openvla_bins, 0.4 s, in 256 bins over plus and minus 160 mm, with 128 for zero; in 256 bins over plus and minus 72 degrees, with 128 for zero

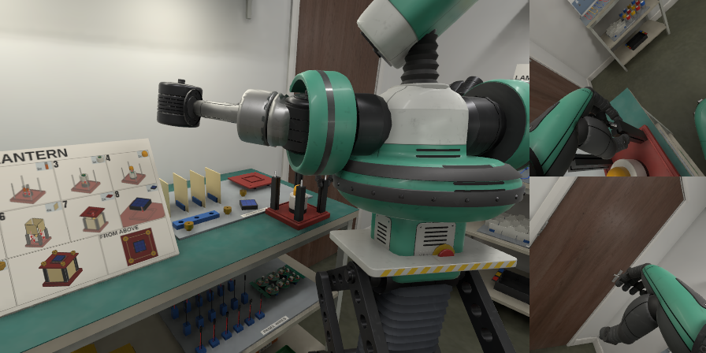R 588 -255 1155, -13 53 84, -10 -85 52, 71, tips 15 4 125, 21 90 125, 4 90 125, -12 90 122, -27 91 109. L 186 20 939, -3 95 30, -82 15 -55, 9, tips 15 -29 124, 15 -62 125, 6 -44 74, -10 -40 66, -21 -39 60. Base. Camera 416, 4 -95 -30

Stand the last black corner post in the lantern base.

128 128 128 128 128 128 190 128 128 128 128 128 128 128 128 128 128 128 128 128 128 128 128 128 128 128 128 128 0 130 113 123 131 141 122 128 128 126 128 128 126 129 128 126 128 128 128
